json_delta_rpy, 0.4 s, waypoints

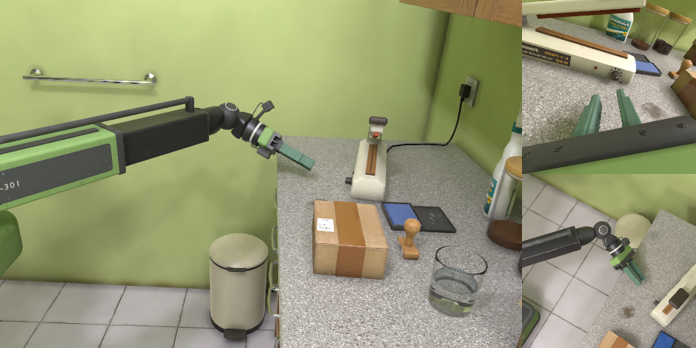R 759 498 489, 88 -28 -39, -7 -88 47, 27. Camera 639 -584 940, -1 91 -41, 100 2 4

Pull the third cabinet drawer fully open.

{"arm": {"position": {"x": -49.7, "y": 46.9, "z": 9.8}, "rotation": {"roll": -22.5, "pitch": 6.3, "yaw": 15.8}}}
